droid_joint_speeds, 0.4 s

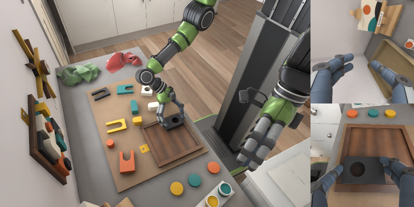R joints -14 12 54 40 -102 -13, 414 34 824, 0 71 -71, 99 8 9, 80, tips 0 -49 146, 12 45 147, -12 52 147. L joints 25 -10 140 0 -111 0, 459 397 1163, 78 36 -51, -46 -21 -86, 36, tips 0 27 145, 12 -26 147, -12 -26 147. Torso joints 778. Base. Camera 700 478 1542, -27 -60 -76, -91 42 -1

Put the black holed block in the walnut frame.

[0.00, -0.14, 0.50, 0.05, -0.24, 0.29, 0.27, 0.000, -0.017, 0.000, 0.000, 0.018, 0.000, 0.000, 0.016, 0.000, 0.00, 0.00, 0.00, 0.00, 0.00, 0.00, 0.71, 0.000, 0.000, 0.000, 0.000, 0.000, 0.000, 0.000, 0.000, 0.000, 0.000, 0.000, 0.000, 0.000]
